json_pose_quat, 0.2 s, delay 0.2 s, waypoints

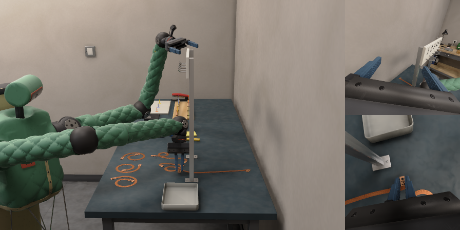R 714 403 30, 28 -38 -88, -81 -59 0, 13. L 539 708 548, 97 -22 -15, -24 -95 -19, 110. Camera 1743 -918 790, -60 75 -28, 78 62 -2
{"right": {"position": [0.714, 0.403, 0.030], "rotation": [0.111, 0.866, -0.437, 0.218], "gripper": 0.013}, "left": {"position": [0.539, 0.708, 0.548], "rotation": [0.008, 0.742, -0.156, 0.652], "gripper": 0.110}}

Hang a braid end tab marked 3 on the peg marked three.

{"right": {"position": [0.702, 0.410, 0.117], "rotation": [0.091, 0.900, -0.355, 0.236], "gripper": 0.000}, "left": {"position": [0.538, 0.708, 0.548], "rotation": [0.008, 0.741, -0.156, 0.653]}}
